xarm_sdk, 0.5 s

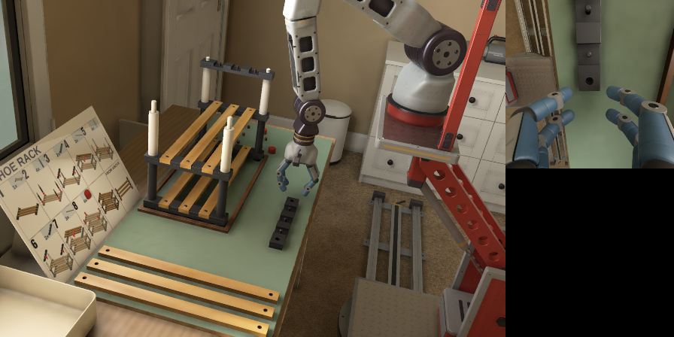R 461 144 68, 0 -1 -100, 100 0 0, 46, tips 19 -31 146, 18 31 146, -18 31 147, -18 -31 147. Base. Camera 332 1483 855, 17 -86 -49, -96 -25 11
arm.set_servo_cartesian([460.6, 143.6, 67.8, -179.7, 0.3, 90.1])
arm.set_gripper_position(309)
arm.move_thumb(18.5, -31.1, 146.3)
arm.move_index(18.4, 30.7, 146.3)
arm.move_middle(-18.4, 31.1, 146.6)
arm.move_ring(-18.4, -30.9, 146.6)
base.move(0.0, 0.0, 0.0)

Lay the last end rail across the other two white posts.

arm.set_servo_cartesian([460.6, 143.4, 67.8, -179.7, 0.3, 90.2])
arm.set_gripper_position(312)
arm.move_thumb(18.5, -30.9, 146.3)
arm.move_index(18.4, 30.6, 146.3)
arm.move_middle(-18.4, 31.3, 146.5)
arm.move_ring(-18.4, -31.5, 146.6)
base.move(1.1, 111.2, -0.1)
